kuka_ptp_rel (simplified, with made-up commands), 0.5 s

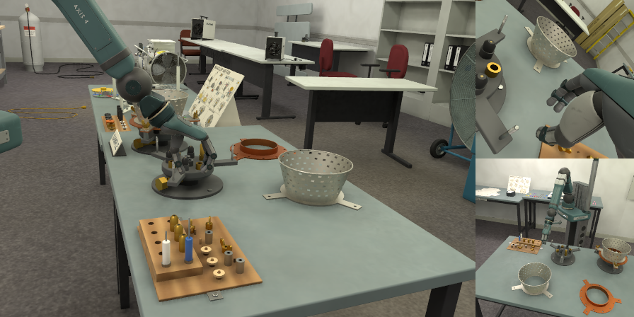R joints -39 34 112 -7 0, 499 378 105, 6 5 -100, 77 63 8, 36, tips 15 22 124, 24 72 125, 7 72 125. Torso joints 640. Base. Camera 1054 -402 459, -46 83 -32, 86 50 5

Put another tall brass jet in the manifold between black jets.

PTP_REL {A1 10.70, A2 -0.02, A3 4.94, A4 -4.45, A5 -0.03}
GRIP(35.8)
